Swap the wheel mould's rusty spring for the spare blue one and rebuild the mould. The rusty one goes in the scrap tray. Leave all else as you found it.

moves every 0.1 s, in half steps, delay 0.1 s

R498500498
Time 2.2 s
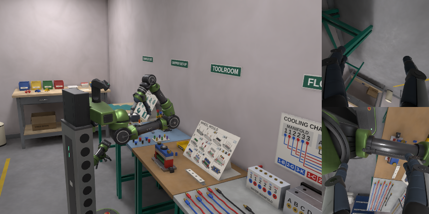C513 R468607644500600500576500565126t500425646i512574647m488574647e520626674 L370769789503588548424533444126t500575645i512426647m488426647e357727691

R498498498 L500498500
R498492498e500494500 L498492500e500494500
R498484498e500486502 L498484498e500486500
R498476498e500478502 L498476498e500476500
R498470498e500472502 L500470498e500468500
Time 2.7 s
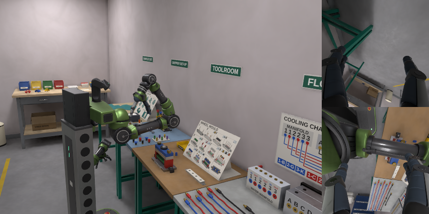C513 R468605644500600500576500565126t500425646i512574647m488574647e520623674 L370767789503588548424533444126t500575645i512426647m488426647e357726691

R498462500e500464502 L500462500e500460500
R498500498e500500502 L498500500e500488500
R498512498e500514500 L498512500e500514500
hold
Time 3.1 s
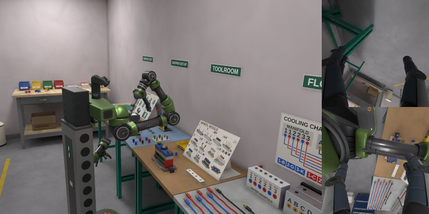C513 R468603644499600500576501565126t500425645i512574647m488574647e520622674 L370766789503588548424533444126t500575645i512426647m488426647e357722691

hold
hold
R498496500500500500500t500501500i500499500m500499500 L500498498500502500500t500499500i500501500m500501500
R505486507497498509500t500509500i500491500m500491500 L510494498496514499500t500491500i500509500m500509500
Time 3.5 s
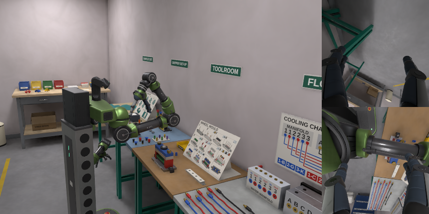C513 R468603644500600500576500565126t500425645i512573647m488573647e520622674 L370766789503588548424533444126t500575645i512426647m488426647e357724691

R515470518495494521500t500512500i500488500m500488500 L520486501491532497500t500488500i500512500m500512500
R521450527494492536500t500511500i500489500m500489500 L532476499485552496500t500489500i500511500m500511500
R522430535494494546500t500511499i500490499m500490499 L538470496481566497500t500489500i500511500m500511500
R513412542492498558500t500511500i500489500m500489500 L537462490480578499500t500489500i500511500m500511500
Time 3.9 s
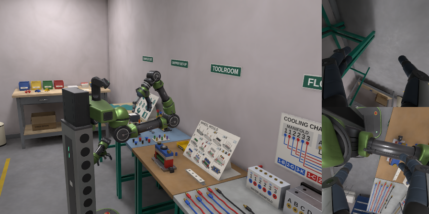C513 R471596648482598496573516567103t500439646i512559647m488559647e520624675 L375763789516591539413531463104t500561646i512440647m488440647e358725693

R506398550491504566500t500511500i500489500m500489500 L532458486480584499500t500489500i500511500m500511500
R498388559490512573500t500512500i500488500m500488500 L524456484480586503500t500489500i500511500m500511500
R493382566488520575500t500512500i500489500m500489500 L515458483483582505500t500489500i500511500m500511500
R491386566490524571500t500512500i500489500m500489500 L507464483485570507500t500489500i500511500m500511500
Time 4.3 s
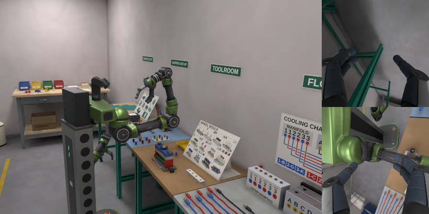C513 R471578657444583492563548561075t500453646i512545647m488545647e520625676 L380756786529594516404528505077t500547646i512454647m488454647e360726697

R490400561490524561500t500512500i500488500m500488500 L504470485489556506500t500489500i500511500m500511500
R493432542495518541500t500512500i500488500m500488500 L500480488492536503500t500489500i500512500m500512500
Rt500503500i500498500m500498500 Lt500496500i500503500m500503500
Rt500515497i500489498m500489498 Lt500490498i500508499m500508499
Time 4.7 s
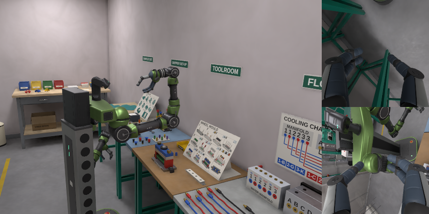C513 R470564666423564496553567552050t500466646i512534647m488534647e520626676 L381752784529596504408527528053t500535646i512466647m488466647e360726699

R496496499500502502500t500502500i500498500m500498500 Lt500496500i500504500m500504500
Rt500515497i500488498m500488498 L498500500t500490498i500508499m500508499
Rt500497501i500500501m500500501 Lt500478493i500518495m500518495
Lt500495499i500505499m500505499
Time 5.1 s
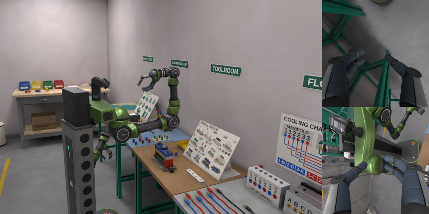C513 R469564666423563497553567552032t500476644i512526646m488526646e520626676 L381752784529596504408527529032t500523643i512475645m488475645e360726700

Ri500503501m500503501 Lt500507502i500496501m500496501
R495500497
hold
hold
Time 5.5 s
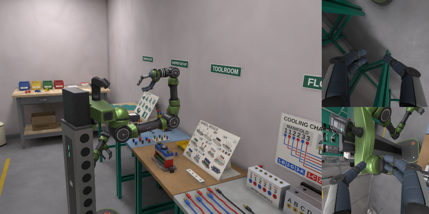C513 R469564666423563497553567552041t500470645i512529647m488529647e520626676 L381752784529596504408527529041t500529645i512472646m488472646e360726700

R496498499
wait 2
L500498500
R498494498 L500494500
R498486498e500488500 L500486500e500488502
R498476498e500478500 L498476498e500476500
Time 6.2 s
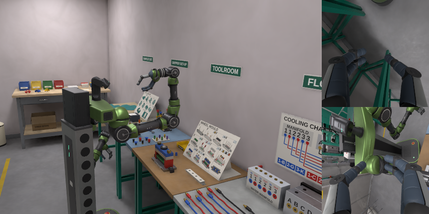C513 R469563666423563497553567552041t500470645i512529647m488529647e520625676 L381751784529596504408527528042t500530645i512471646m488471646e360726700

R498468498e500470500 L498468498e500466500
R498462498e500464500 L498462498e500460500
R498454498e500456500 L498454500e500454502
R498446498e500448500 L498446500e500450502
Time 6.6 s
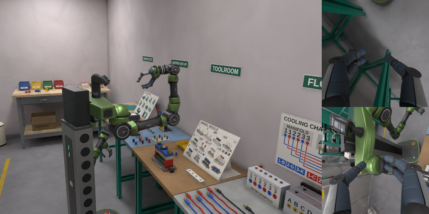C513 R469557666423563497553567552041t500470645i512529647m488529647e520619676 L381745784529596504408527529042t500530645i512471646m488471646e360720700

R498438498e498440500 L498440500e501448506
R496438499e498438500 L500438498e501448506
R496440499e498442500 L500440498e501448504
R498446498e500448500 L500444498e500448502
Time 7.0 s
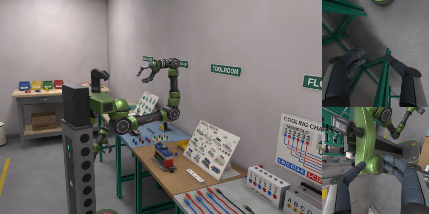C513 R469546666423563497553567552041t500470645i512529647m488529647e520608676 L381734784529596504408527528042t500530645i512471646m488471646e361711700

R498444498e500446500 L498444500e501448504
R498446498e500446500 L498444500e500448502
R498448498e500450500 L498448500e500446500
R498448498e500450502 L500448498e500446500
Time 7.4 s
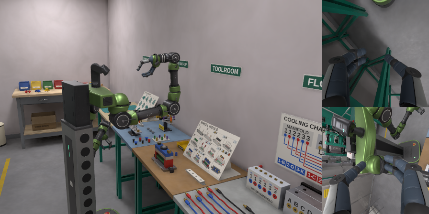C513 R469537666423563497553567552041t500470645i512529647m488529647e520599675 L381725784529596504408527529042t500530645i512471646m488471646e361702701

R498446498e500448500 L500448498e500446500
R498444498e500444500 L500444498e500448502
R496446499e500446500 L498446498e500448502
R496448499e500450502 L498448500e500448502
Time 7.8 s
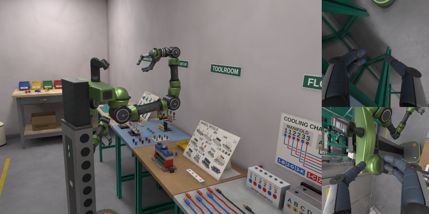C513 R469528666423563497553567552041t500470645i512529647m488529647e520590675 L381716784529596504408527528042t500530645i512471646m488471646e361693700

R496448499e500450502 L498450500e500448500
R498446498e500448500 L498446500e500448502
R498446498e500448500 L498446498e500448502
R498446498e500448500 L498446498e500448502
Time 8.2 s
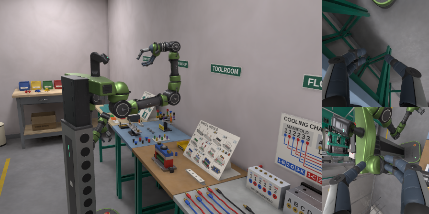C513 R469519666423563497553567552041t500470645i512529647m488529647e520581675 L381707784529596504408527529042t500530645i512471646m488471646e361684700

R498448498e500450500 L498448498e500448502
R498448498e500450502 L500448500e500448502
R498446498e500448500 L500446500e500448502
R498446498e500448502 L500446500e500448502
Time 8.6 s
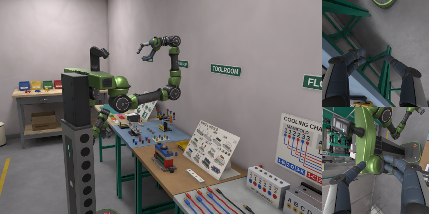C513 R469510666423563497553567552041t500470645i512529647m488529647e520572675 L381698784529596504408527528042t500530645i512471646m488471646e361675700

R496448499e500450502 L498448498e500448500
R496450499e500452502 L498450498e500448500
R496448499e500450502 L498448498e500448502
R498448498e500450500 L498448498e500448502
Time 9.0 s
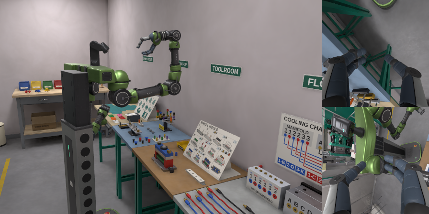C513 R469501666423563497553567552041t500470645i512529647m488529647e520564676 L381689784529596504408527529042t500530645i512471646m488471646e361666700

R498446498e500448500 L498446500e500448502
R498446498e500448500 L498446500e500448502
R498446498e500446500 L498446500e500448502
R498446498e500448500 L498446498e500448502
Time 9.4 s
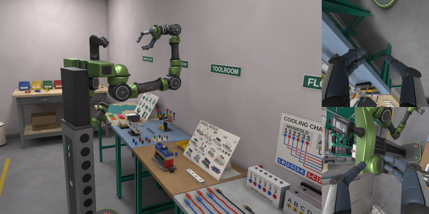C513 R469492666423563497553567552041t500470645i512529647m488529647e520554675 L381680784529596504408527529042t500530645i512471646m488471646e361657700

R496448499e500450500 L498448498e500448502
R496450499e500452502 L498450498e500448500
R496450499e500452502 L498450498e500448500
R498446498e500448500 L500448498e500448502
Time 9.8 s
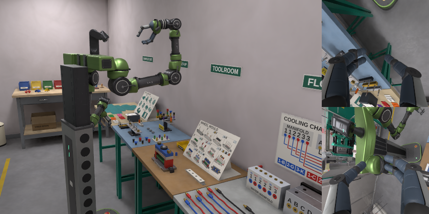C513 R469484666423563497553567552041t500470645i512529647m488529647e520546676 L381672784529596504408527529042t500530645i512471646m488471646e361648700

R498448498e500448500 L500448498e500448502
R498446498e500448500 L498446500e500448502
R496448499e500448500 L498446500e500448502
R496448499e500450500 L498448500e500448502
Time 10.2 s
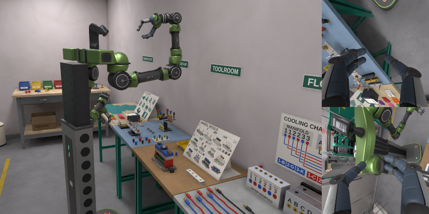C513 R469475666423563497553567552041t500470645i512529647m488529647e520537676 L381662784529596504408527529042t500530645i512471646m488471646e361639700

R496454499e500456502 L498454498e500448498
R498462498e500464500 L498462498e497450496
R498470498e500472500 L498472498e499460496
R497478496 L498480498e500474500
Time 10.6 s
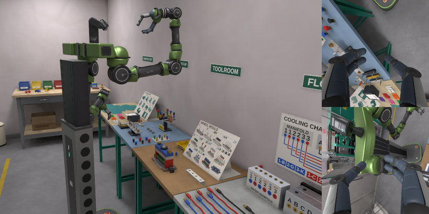C513 R469468666423563497553567552041t500470645i512529647m488529647e520530676 L381656784529596504408527528042t500530645i512471646m488471646e360631700

Le500488502
L498492500
hold
hold
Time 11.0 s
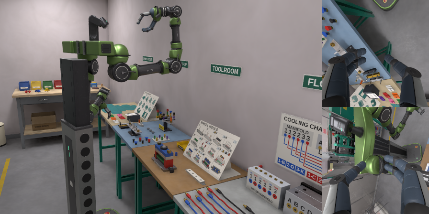C513 R469467666423563497553567552041t500470645i512529647m488529647e520529675 L381654784529596504408527528042t500530645i512471646m488471646e360629700

hold
R507512515504496513500 L506498497500506500500
R516530536511492531500 L516498497500514500500
R530552558517488552500 L526498498500522500500
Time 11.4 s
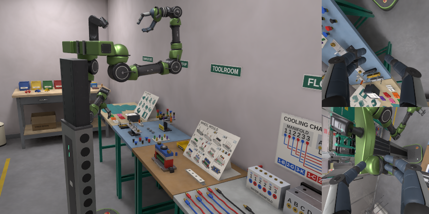C513 R470468668419558497547569554041t500470645i512529647m488529647e520534677 L382654783529596503409527531042t500530645i512471646m488471646e360629700

R537568575522488567500 L532498499500526502500
R543582588522494583500 L538498498502530502500
R545592596522500594500 L541496493502534502500
R543598600519510600500 L545496490502538500500
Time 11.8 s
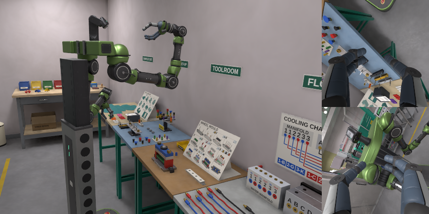C513 R477480682401516497511575565042t500470645i512529647m488529647e512566681 L388654783528596498415525547042t500530645i512471646m488471646e359629701

R540604603515520603500 L549494488502540500500
R540610603506532605500 L553494487502544502500
R540616605496540606500 L556494484502546502500
R540626603481546603500 L558496482502550502500
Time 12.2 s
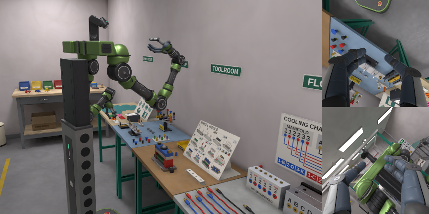C513 R485497701411456512476567570042t500470645i512529647m488529647e489602675 L397653781525597493429523567042t500530645i512471646m488471646e358630704

R539632601468550599500 L561496479502550502500
R538640595453552593500 L563494475504552501500
R539646589440550587500 L564494473504554501500
R540654580428542579500 L564494469505556503500
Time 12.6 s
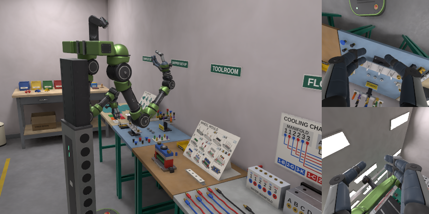C513 R493519719456424548458564564042t500470645i512529647m488529647e460625656 L408653778520597488452521585042t500530645i512471646m488471646e357630707

R539658573421534574500 L565494467507556503500
R541664560417520573500 L565492465507556503500
R539666550417510575500 L565492463507556503500
R537670540418504577500 L564492459507556503500
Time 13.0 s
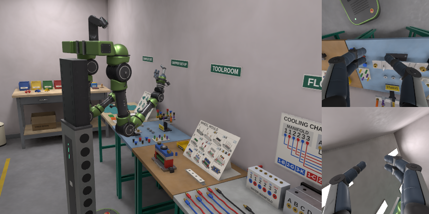C513 R501547731495446584437567540042t500470645i512529647m488529647e440631637 L419652772513598485483517597042t500530645i512471646m488471646e357630710

R532670533420500576500 L562492457506556501500
R522672523421500574500 L559492455508556501500
R515672514423500572500 L557492454508554501500
R501672504417504561500 L557492452508552501500
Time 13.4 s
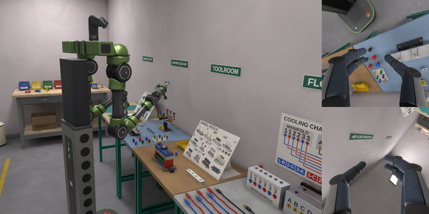C513 R506578737510491599412545513042t500470645i512529647m488529647e432631628 L430651765507599487515512598042t500530645i512471646m488471646e358631713

R487670494411504548500 L554492450508552501500
R471666483404502530500 L551492451508550501500
R457660471399496517500 L546492450508548501500
R444650459395488504500 L542492450508544501500
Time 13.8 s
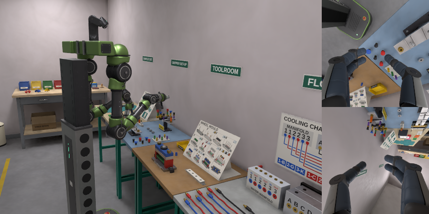C513 R502608735508545589404527495042t500470645i512529647m488529647e432631628 L439650757502600491544507590042t500530645i512471646m488471646e359631715

R433638451396478497500 L539492453508542501500
R424624444397470491500 L537492455508538499500
R417612439401462490500 L533492456508536499500
R417598439409458489500 L529492458508532499500
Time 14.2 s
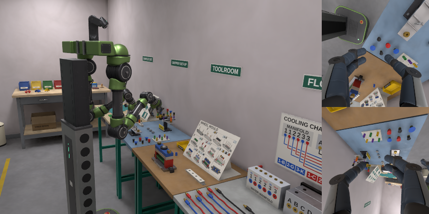C513 R490632725501587549408520467042t500470645i512529647m488529647e434631629 L446648749500600496563503577042t500530645i512471646m488471646e361631716

R419584441417456490500 L524494463506530499500
R428566447432458491500 L519494468506524499500
R440550457444464495500 L516494473504520499500
R461530472465476498500 L511496482
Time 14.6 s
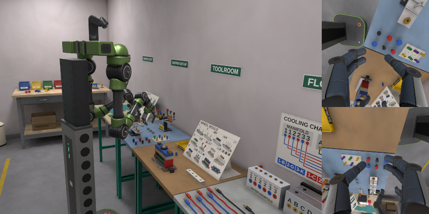C513 R478645715500600508420504440042t500470645i512529647m488529647e435631630 L450647744500600500575500566042t500530645i512471646m488471646e361631717

R480514487
L501498496500502498500
L498498498
hold
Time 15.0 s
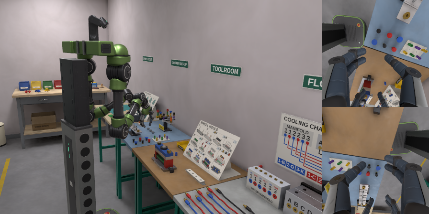C513 R476647713500600500423500436042t500470645i512529647m488529647e435631630 L451647742500600500577500564042t500530645i512471646m488471646e362631717

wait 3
L498498498
hold
hold
B500497498
B500489493
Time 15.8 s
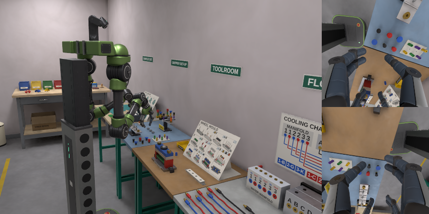C513 R476647713500600500423500436042t500470645i512529647m488529647e435631630 L450647742500600500577500564042t500530645i512471646m488471646e362631717

B499477487
R505500493 B499465480
B498454474
B498446469
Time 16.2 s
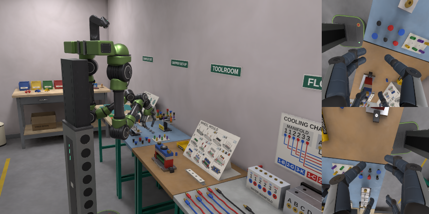C513 R484647701500600500420500439042t500470645i512529647m488529647e442631616 L460647731501600500579500561042t500530645i512471646m488471646e374631707

B497441465
B497439464
B497440464
B497442466
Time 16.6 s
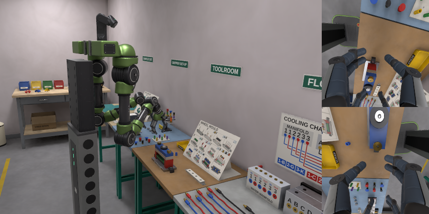C513 R504647668500600500415500448042t500470645i512529647m488529647e452631589 L483647701500600500585500552042t500530645i512471646m488471646e393631687

B497447469
B498455473
L496500503500500500500 B499465479
B499476486
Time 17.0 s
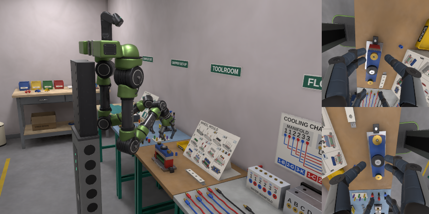C513 R517647640500600501410500456042t500470645i512529647m488529647e458631568 L499647674500600500590500544042t500530645i512471646m488471646e407631670

B500488493
hold
hold
hold
